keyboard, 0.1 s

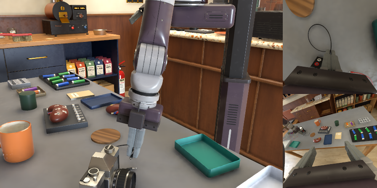R -10 56 1265, -55 50 -67, -72 12 68, 94. L -18 327 531, -17 99 -3, 96 16 -22, 5. Camera 375, 0 33 95, 100 0 0

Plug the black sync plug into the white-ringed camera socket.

L> x4
